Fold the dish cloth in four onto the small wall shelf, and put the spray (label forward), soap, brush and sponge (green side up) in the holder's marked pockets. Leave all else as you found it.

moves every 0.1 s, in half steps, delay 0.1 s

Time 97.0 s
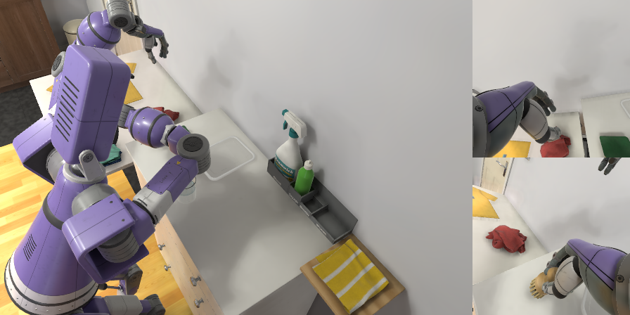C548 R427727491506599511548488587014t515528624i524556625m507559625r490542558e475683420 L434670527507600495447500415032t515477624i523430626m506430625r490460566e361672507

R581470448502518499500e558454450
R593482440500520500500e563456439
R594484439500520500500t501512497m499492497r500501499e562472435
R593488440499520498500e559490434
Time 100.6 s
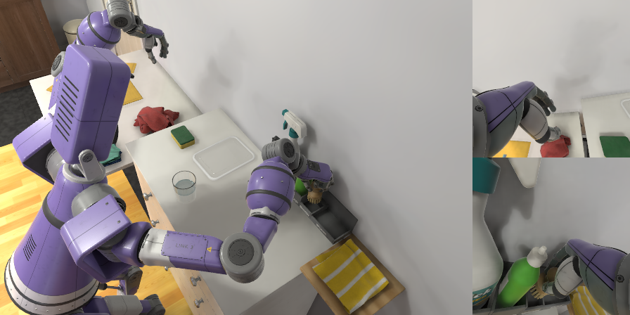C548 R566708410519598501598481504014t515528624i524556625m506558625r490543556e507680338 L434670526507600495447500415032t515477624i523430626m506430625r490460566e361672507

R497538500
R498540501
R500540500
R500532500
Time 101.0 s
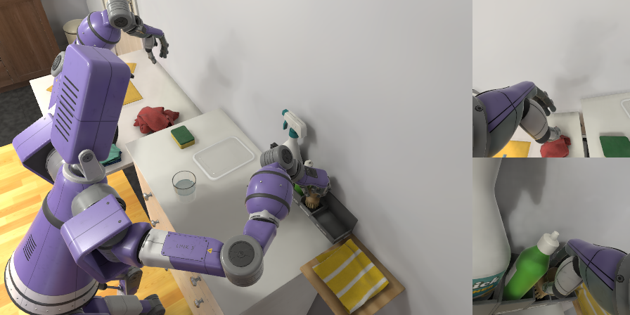C548 R565717410519598501598481504014t515528624i524556625m506558625r490543556e507682337 L434670526507600495447500415032t515477624i523430626m506430625r490460566e361672507

R499520498
hold
hold
Rt500509498i500499500m500493497
Rt500503499m500498499
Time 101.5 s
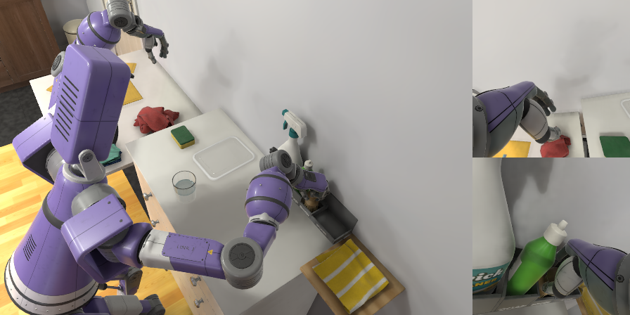C548 R565719410519598501598481504014t515528624i524556625m506558625r490543556e507683337 L434670526507600495447500415032t515477624i523430626m506430625r490460566e361672507

Rt500499500i500501500m500501500
Rt500499500i500501500m500501500
Rt500498500i500502500m500502500
Rt500498500i500503500m500502500
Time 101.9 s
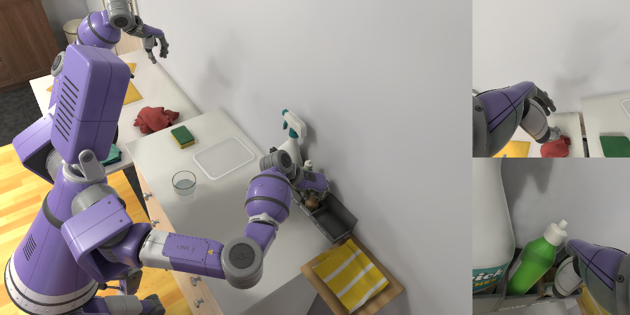C548 R565719410519598501598481504017t515527625i524557626m506560625r490543556e507683337 L434670526507600495447500415032t515477624i523430626m506430625r490460566e361672507

Rt500495500i500507500m500507500r500499502
Rt500491500i500515500m500512500r500499505
Rt500490500i500516500m500514500r500497506
Rt500494500r500498507
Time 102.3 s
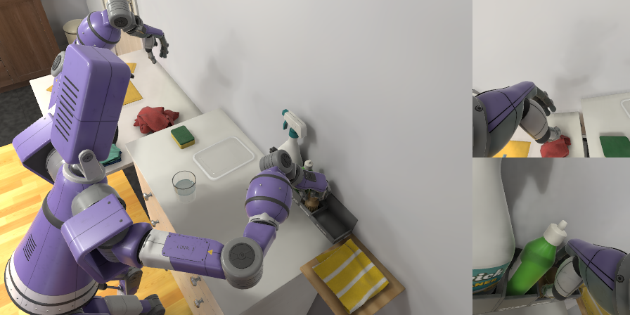C548 R565719410519598501598481504029t515522625i524564626m506566625r490542558e507683337 L434670526507600495447500415032t515477624i523430626m506430625r490460566e361672507

Rt500499500r500499505
Rr500500504
hold
hold
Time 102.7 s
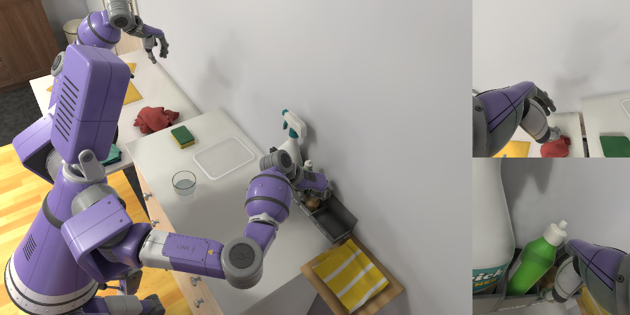C548 R565719410519598501598481504044t515517625i524576626m506576625r490540566e507683337 L434670526507600495447500415032t515477624i523430626m506430625r490460566e361672507

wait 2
R500482500t501495500i500505500m500505500
R497462500t500489500i500511500m500511500
R491444497t500484500i500516500m500515500
R480440492t500482500i500517500m500517500
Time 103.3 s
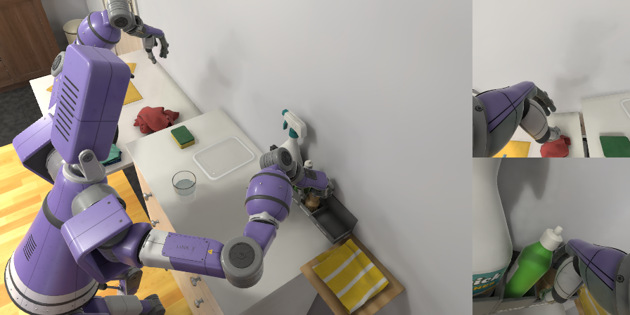C548 R565715410519598501598481504053t515513625i524580626m506581625r490540566e507682337 L434670526507600495447500415032t515477624i523430626m506430625r490460566e361672507

R452448477500498500500t500482499i500516500m500518500e489478466
R421464467501492502500t500486498m500515500
R403476480502482503500i500508498
R399488505503470505500
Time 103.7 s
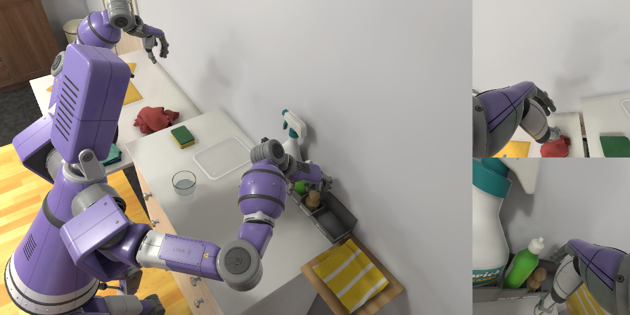C548 R556705406519598502598481506096t515491624i524602626m507602626r490540566e505678331 L434670527507600495447500415032t515477624i523430626m506430625r490460566e361671507

R399492524505464507500
R398494529505460507500
R402494534503460508500e495492489
R408496540503460508500e497490500 Le503502500
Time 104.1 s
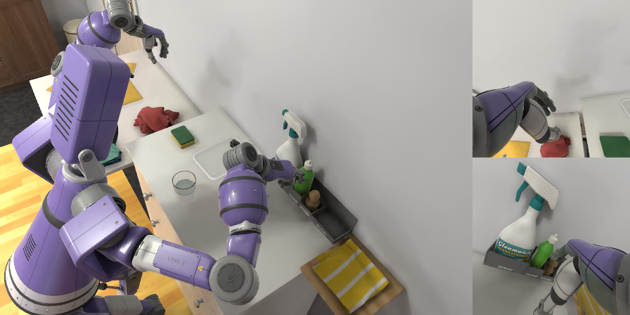C548 R535703409515598509594483528096t515488623i524601626m507606626r490540566e502679324 L434670527507600495447500415032t515477624i523430626m506430625r490460566e361671507

R408496550503460508500
R413500553501460509500
R417494560503460508500
R421500565502460510500
